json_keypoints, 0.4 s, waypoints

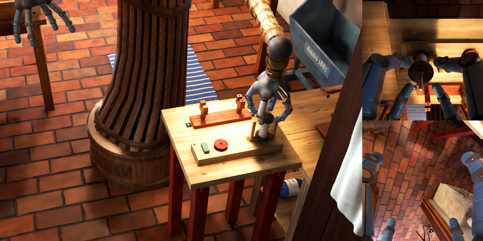R 570 45 329, 9 39 -92, 84 47 28, 195, tips 0 -110 179, 109 0 179, 0 109 179, -109 0 179. L 258 844 166, 0 0 -100, 99 14 0, 68, tips 0 44 178, 43 0 179, 0 -44 178, -43 0 178. Camera 1534 1362 1312, -61 -43 -67, -60 80 4
{"right": {"points": [559.7, -1.8, 439.3, 479.7, -5.7, 299.4, 660.7, 94.8, 358.9], "thumb": [0.0, -109.6, 178.9], "index": [109.4, 0.0, 179.0], "middle": [0.0, 109.4, 179.0], "ring": [-109.4, 0.0, 179.0]}, "left": {"points": [258.4, 843.9, 285.9, 301.9, 850.2, 165.9, 214.8, 837.5, 165.9], "thumb": [0.0, 43.8, 178.3], "index": [43.3, -0.1, 178.5], "middle": [-0.4, -43.8, 178.4], "ring": [-43.5, 0.1, 178.4]}}

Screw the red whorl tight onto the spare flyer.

{"right": {"points": [559.8, -2.0, 439.2, 479.8, -5.8, 299.3, 660.8, 94.7, 358.8]}, "left": {"points": [319.3, 799.3, 293.8, 362.7, 805.4, 173.8, 275.7, 792.7, 173.9], "thumb": [0.0, 43.3, 178.1], "index": [44.3, -0.1, 178.7], "middle": [-0.4, -43.9, 178.3], "ring": [-43.8, 0.1, 178.2]}}
